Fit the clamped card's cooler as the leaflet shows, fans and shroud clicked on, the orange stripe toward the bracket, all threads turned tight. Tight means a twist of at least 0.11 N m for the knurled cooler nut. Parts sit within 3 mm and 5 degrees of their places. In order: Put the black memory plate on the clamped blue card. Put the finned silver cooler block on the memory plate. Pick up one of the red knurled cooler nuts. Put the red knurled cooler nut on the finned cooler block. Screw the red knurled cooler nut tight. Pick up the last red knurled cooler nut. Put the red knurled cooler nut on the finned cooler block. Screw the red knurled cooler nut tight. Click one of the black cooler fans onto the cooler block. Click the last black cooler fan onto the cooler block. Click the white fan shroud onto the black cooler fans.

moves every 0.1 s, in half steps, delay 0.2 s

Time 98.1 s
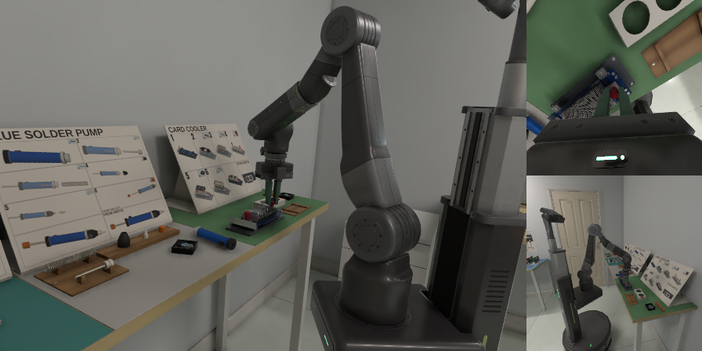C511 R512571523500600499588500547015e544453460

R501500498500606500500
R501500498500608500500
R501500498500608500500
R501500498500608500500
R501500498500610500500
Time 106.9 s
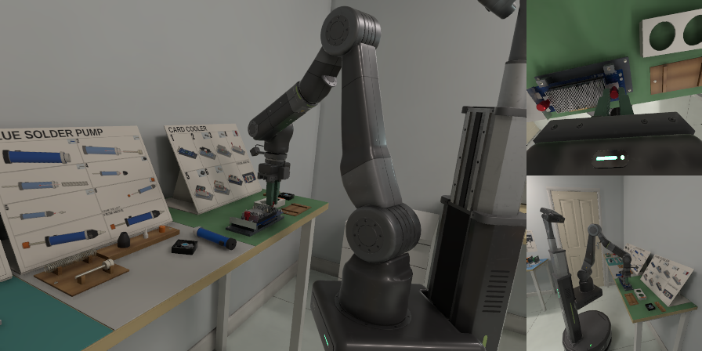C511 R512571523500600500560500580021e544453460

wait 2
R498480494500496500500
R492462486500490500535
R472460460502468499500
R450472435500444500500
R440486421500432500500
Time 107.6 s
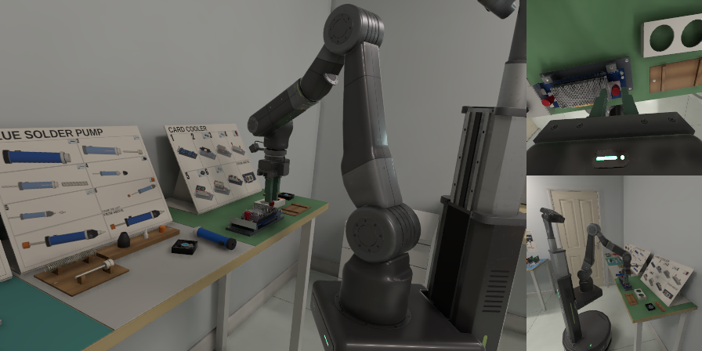C511 R511567522500600500557500582025e546452457

R437496418500428500500
R436498416498426501500
R436500416498426501500
R435500417499426502500
R434500415499426502500
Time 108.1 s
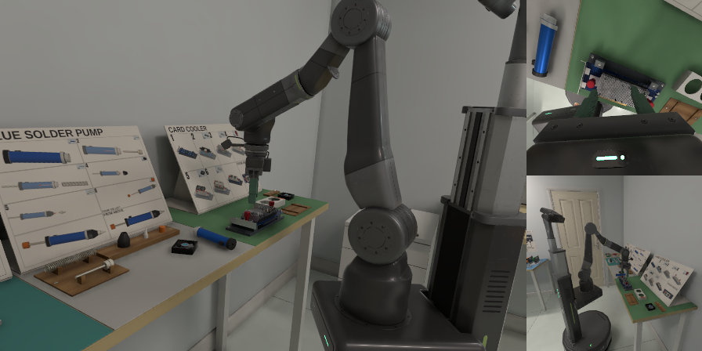C511 R495563501501600500498500600060e546450447

R436500416498426501500
R436500416500426500500
R435500417498426501500
R435500417498426501500
R437504418498428501500
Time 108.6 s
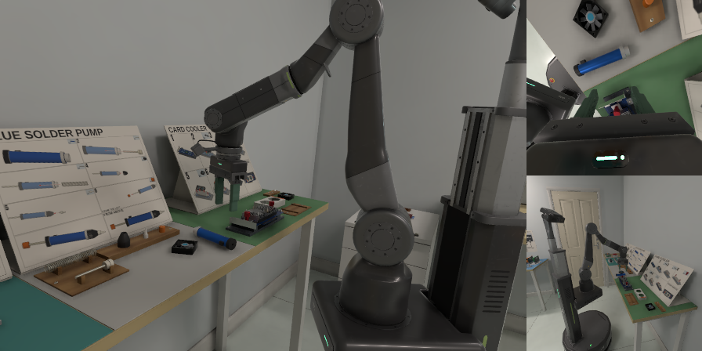C511 R477563478500600501433500575060e542451440

R440510421498430501500
R450524435498442501500
R463534452499458502500
R480532473499478502500
R493524490500492500500
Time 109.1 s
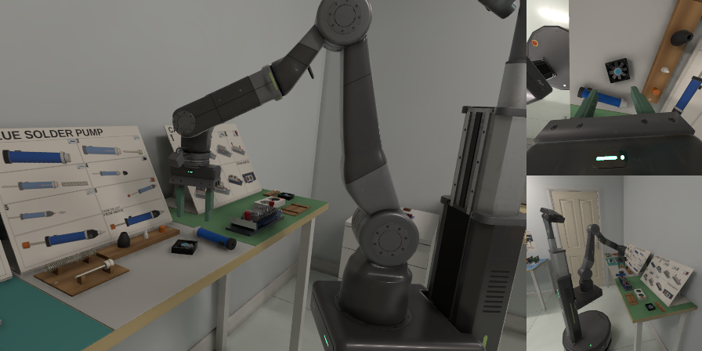C511 R461566457501600500402501519060e532453435

R499512498
hold
hold
hold
hold
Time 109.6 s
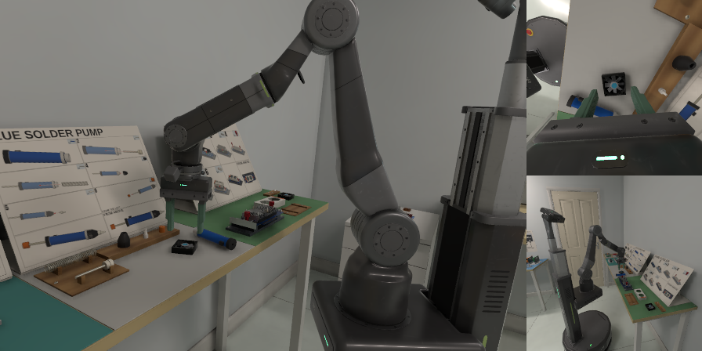C511 R458572453501600500400501508060e527455434

hold
R502500501
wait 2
R502498499
hold
R502506499
R502522499
R502534499
R502542499
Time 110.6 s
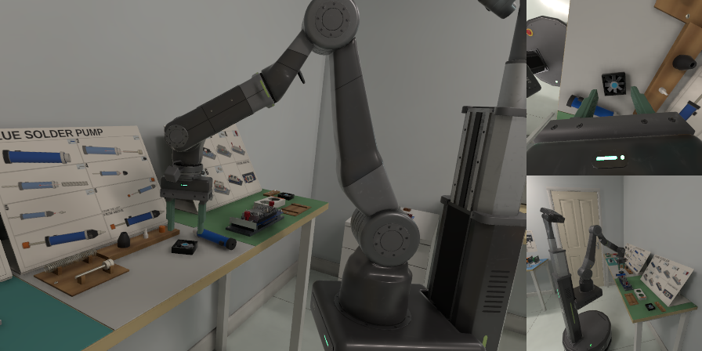C511 R458572454500600500400500508060e527455434

R502538499
R500526500
R502512499
R502504499
hold
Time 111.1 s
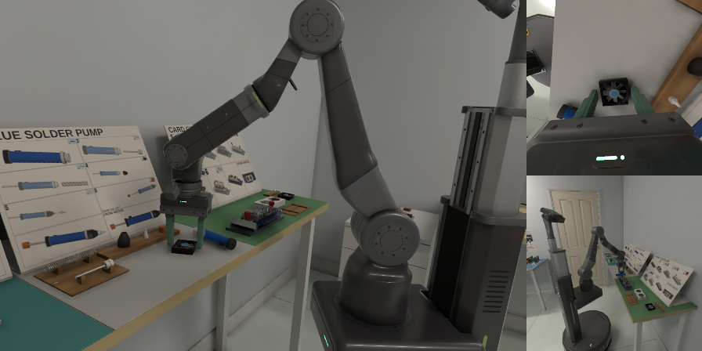C511 R458581454501600500400501508060e521458434

hold
R502498501500500500460
R502498501500500500460
R502498499500500500460
hold
hold
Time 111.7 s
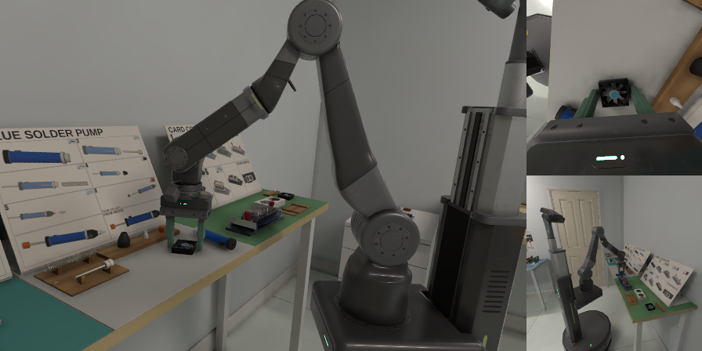C511 R459583454501600500400501508060e520458434

R502498499501500502460
R502498499501500502490
R502498499500500500490
R500500500500500500490
hold
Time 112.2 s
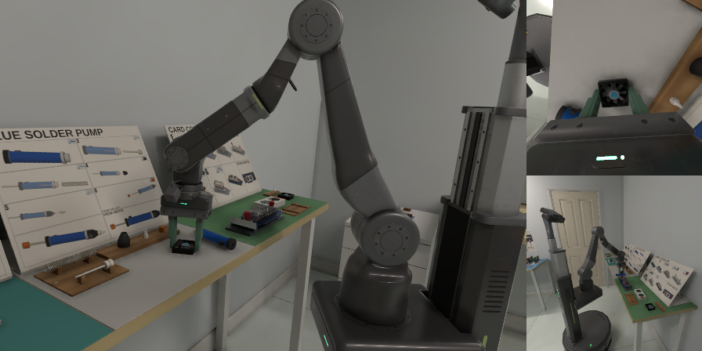C511 R459583454500600500400500508049e521458434

R502498499
hold
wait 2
R502480499
R502456499
R505430503
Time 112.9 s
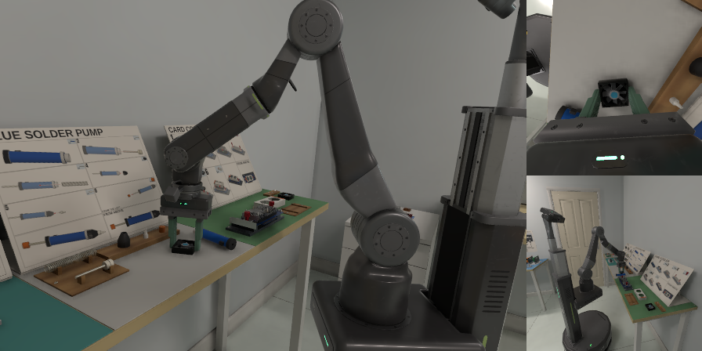C511 R459582454500600500400500508049e521458434

R511416509498502501500
R528428532498508501500
R549450555499514498500
R562474570501518498500
R567492574502520499500
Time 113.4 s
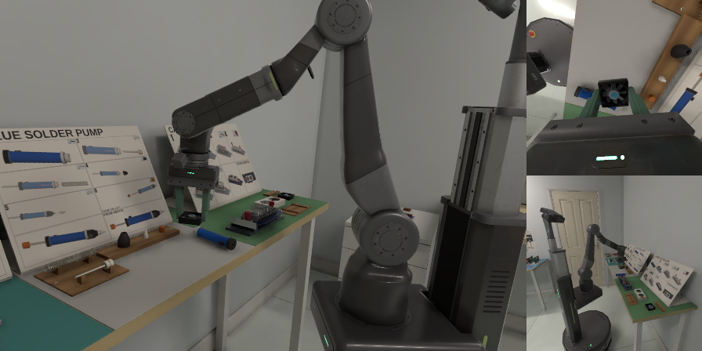C511 R463564459500600499401500513049e534453435

R568500576500520500500
R570500576500520500500
R568500576502522499500
R567500574502520499500
R567502574501520498500
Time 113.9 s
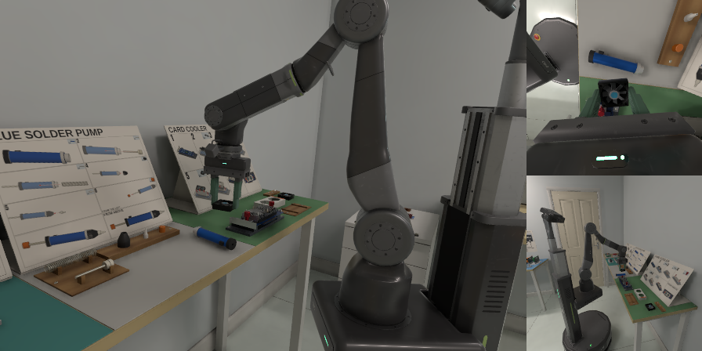C511 R479562477499600499404500529049e544450440

R565506573501520498500
R553512562502516499500
R542518546502512499500
R527520528502508499500
R512520513
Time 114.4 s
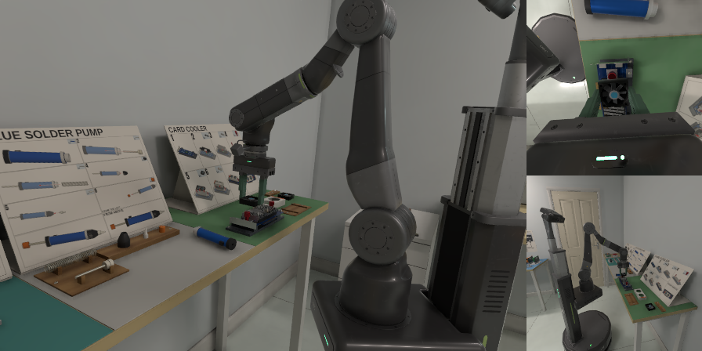C511 R497564498500600499412500547049e548450445

hold
R502502499
hold
hold
hold
hold
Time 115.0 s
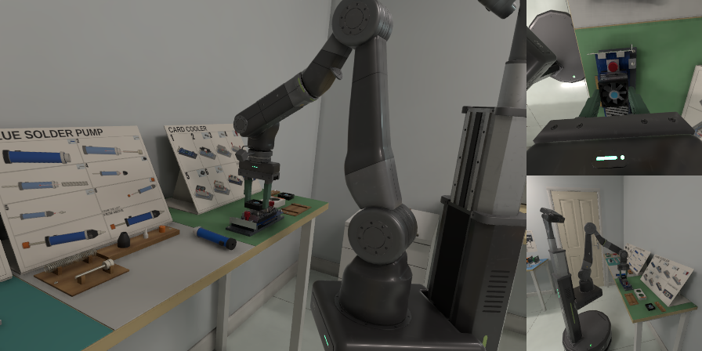C511 R500567501500600500413500549049e547450447

R499500498
R498500499
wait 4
R501500498500502500500
R501504498
R499508498
R500508500
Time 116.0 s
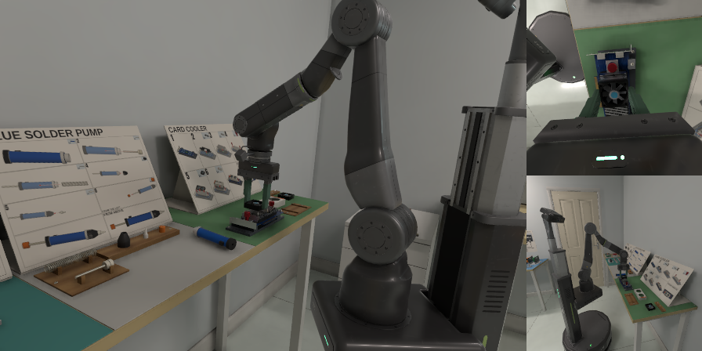C511 R499567501500600500413500550049e547450447

R502508499
R501508498
R499510498
R499510498
R501508498
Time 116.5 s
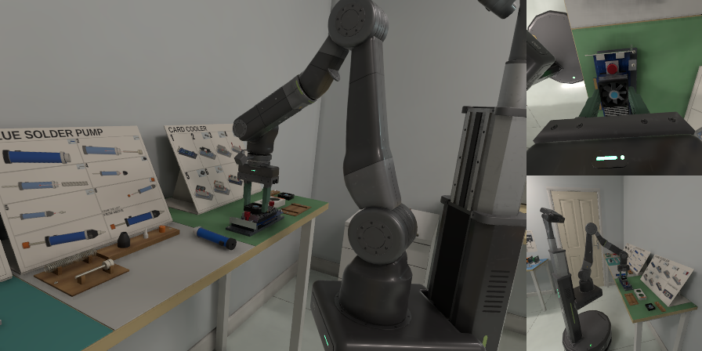C511 R499570501500600500413500550049e545451448

R501512498
R501516498
R501520498
R499524498
R500500500500500500500
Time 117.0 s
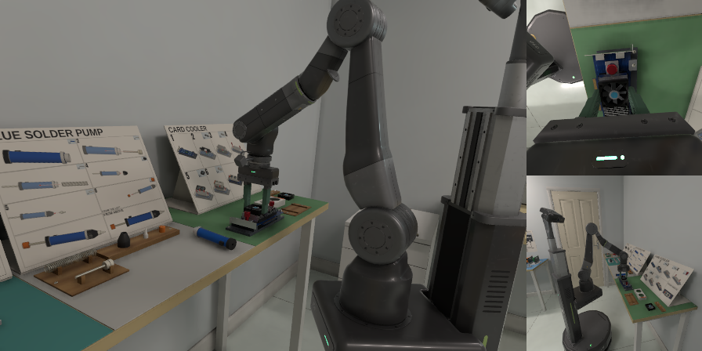C511 R499571501500600500413500550049e544451449

R499500498
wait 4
R499496498
R499494498
hold
hold
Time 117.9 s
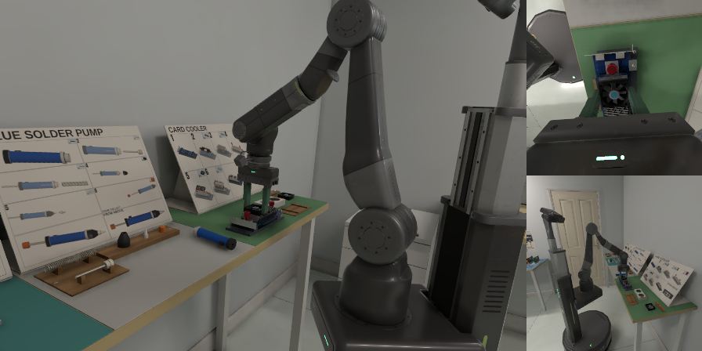C511 R499571501500600500413500550049e544451449

R501498498
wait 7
R501498498500500500511
hold
hold
hold
R500496500
R502478506
R507460517
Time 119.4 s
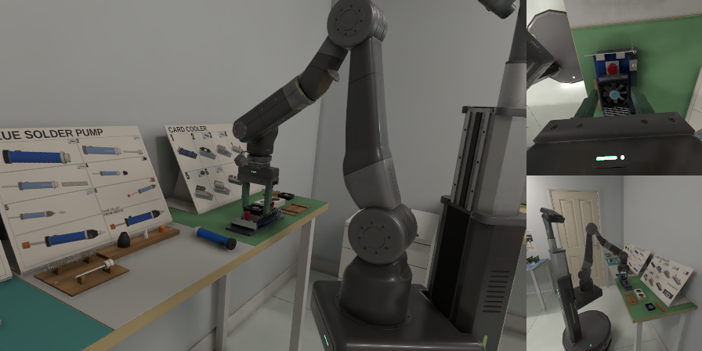C511 R499571501500600500413500550060e545451448

R517462545
R525474574500498500500
R530488591
R531496595
R531498595
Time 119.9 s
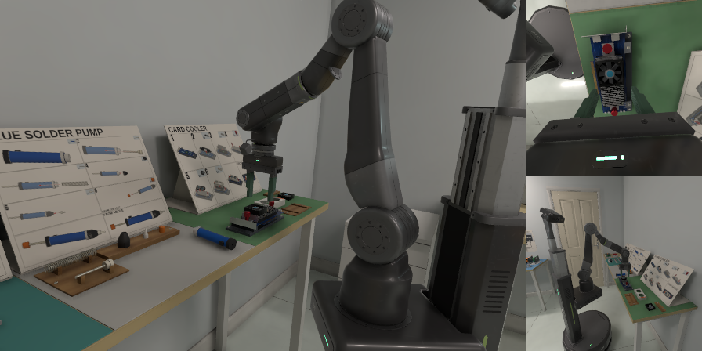C511 R503563511500600500413500549060e547451450

R533500594
R533500594500498500500
R533498593
R533498593
R533500594
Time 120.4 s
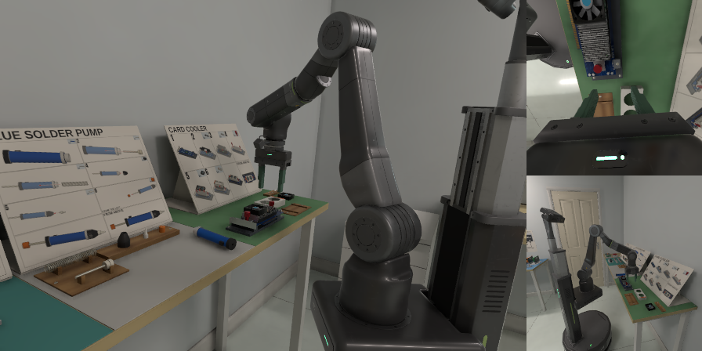C511 R511563538500600499413500549060e543456466

R533500594
R531498593502498499500
R531498593
R533502593
R533508593
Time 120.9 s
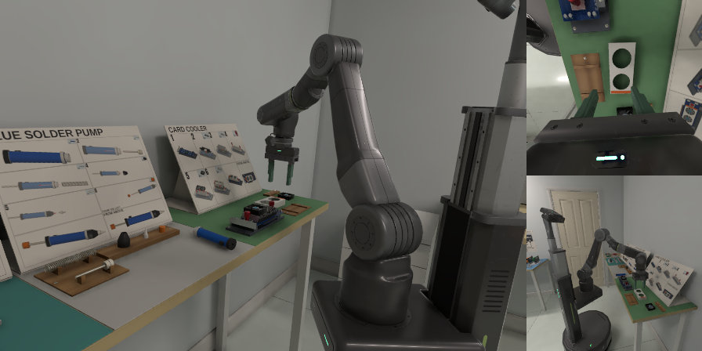C511 R520563565500600499412500548060e542464484

R529514585
R523526566
R517536543502498499500
R509532523
R502522508
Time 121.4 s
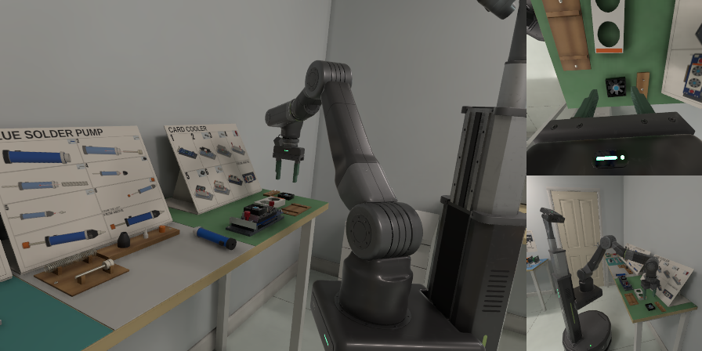C511 R527565587500600499412500548060e542477502

R500508500
hold
hold
R499502498
R499514498
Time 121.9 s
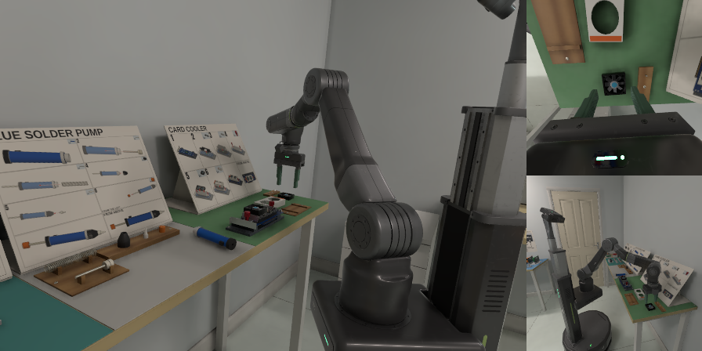C511 R529572592500600500412500547060e542480506

R499530498
R499540498
R501542498
R501530498
R501518498
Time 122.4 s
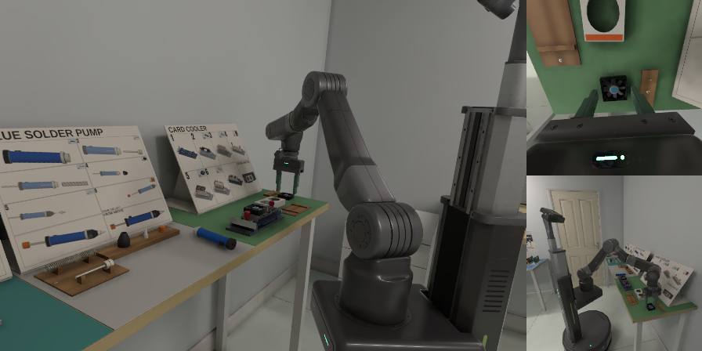C511 R529579592500600500412500547060e541482507

R499508498
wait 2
R501498498500500500460
R501498498500500500460
R499498498500500500460
R499498498500500500460
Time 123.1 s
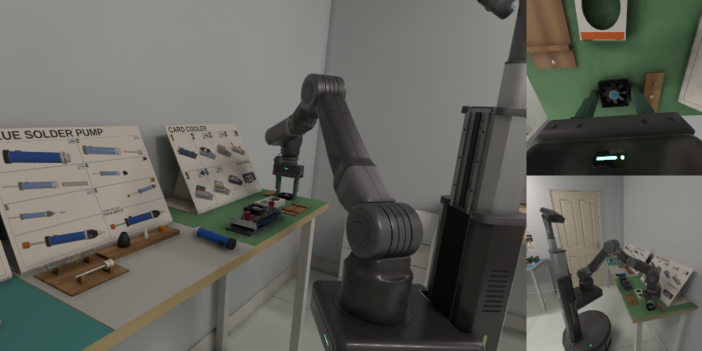C511 R529583592500600500412500547060e540484509

R499500498500500500490
R499498498500500500490
R499498498500500500490
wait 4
R502476499
R501450498
R500422492
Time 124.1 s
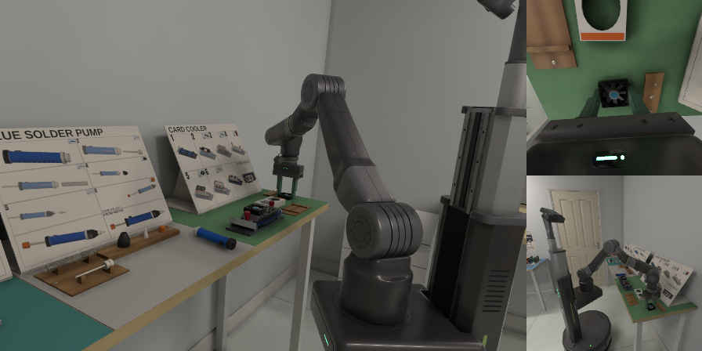C511 R529583592500600500412500547049e540484509

R495408483
R486424450
R476454417500502500500
R469478401
R468492395
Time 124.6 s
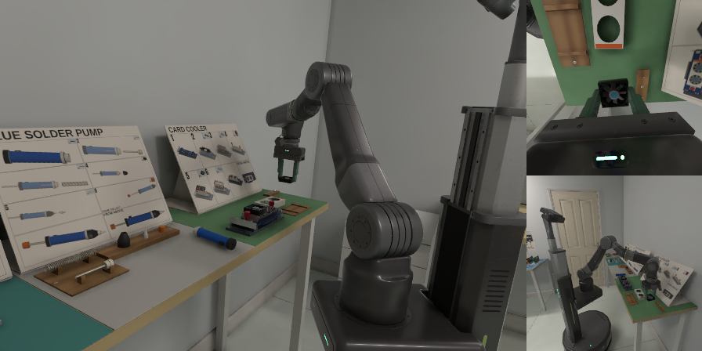C511 R527564587500600500412500547049e542475500

R470498394
R470498394500502500500
R470500394
R470500394
R470498394498502501500
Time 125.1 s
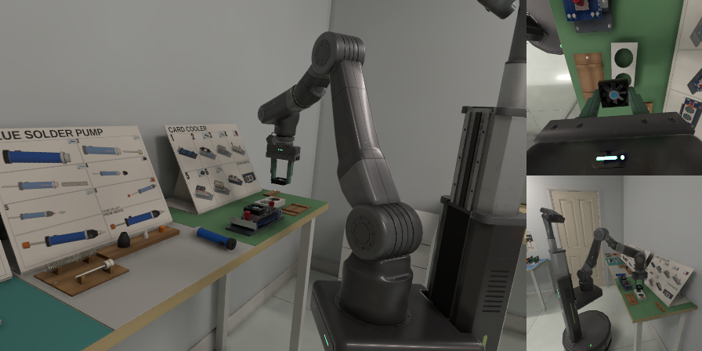C511 R519561558500600501412500548049e543461479

R470498394
R470500394
R471504398
R475512412
R480520429
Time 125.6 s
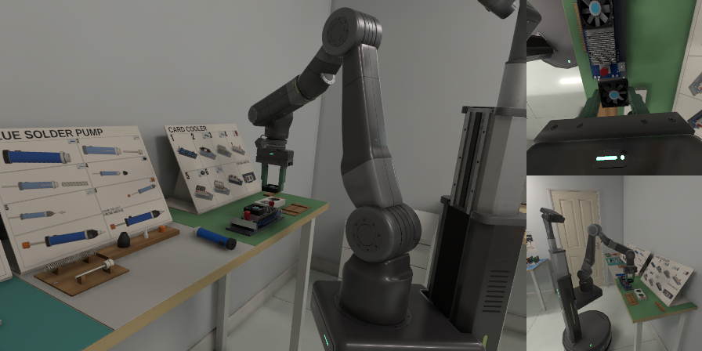C511 R511562529500600500413500549049e546453459

R487524456498502501500
R494522481
R498512494
hold
hold
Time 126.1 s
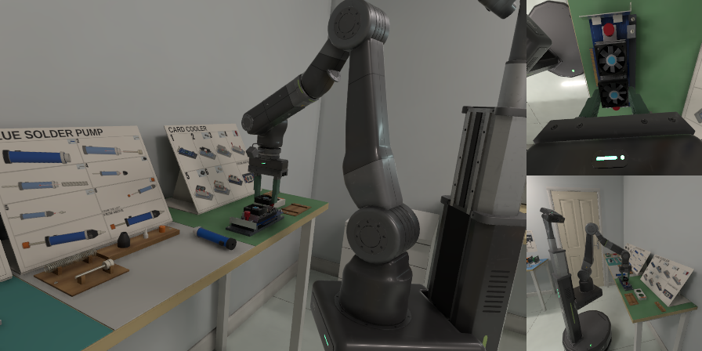C511 R506567513500600500413501550049e546451453

hold
R502500499
R502504499
R499506498
R499508498
R499508498
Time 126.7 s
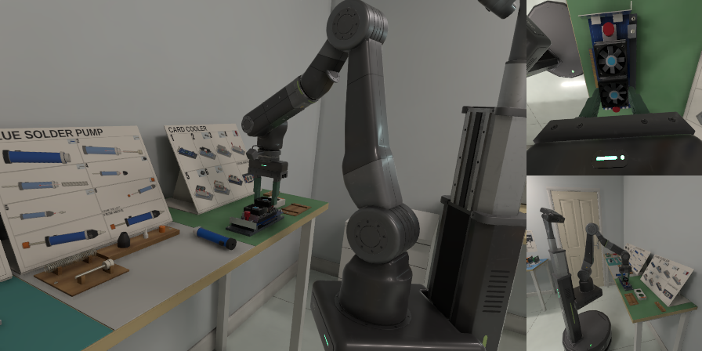C511 R506568513500600499413500550049e546451453

R502508499
R501508498
R501508498
R499508498
R499512498
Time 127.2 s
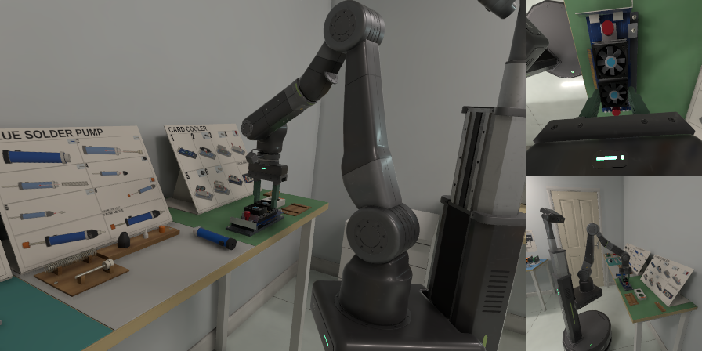C511 R506570513500600499413500550049e544452454

R499516498
R499520498
R499522498500500500500
R500500500
hold
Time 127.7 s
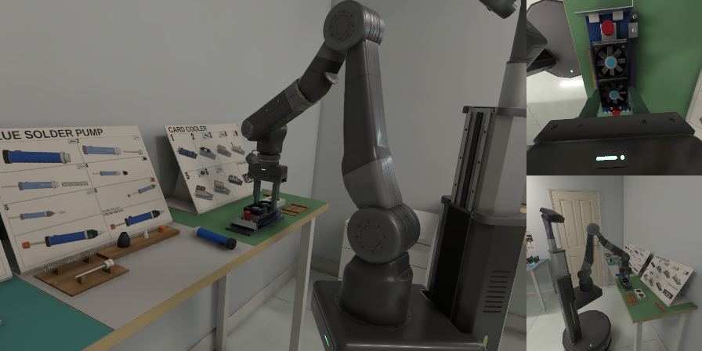C511 R506571513500600500413500550049e544452455

hold
hold
hold
hold
R499500498
R499498498
R499494498
hold
hold
R501498498
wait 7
R501498498500500500511
hold
hold
hold
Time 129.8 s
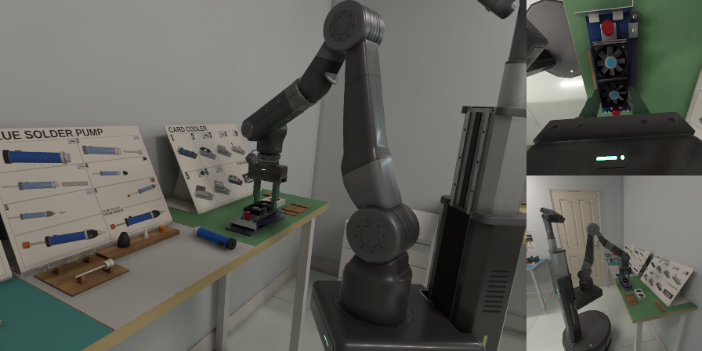C511 R506571513500600500413500550049e544452454

hold
hold
R500496500
R501478504
R502462514500502500508
R506462542
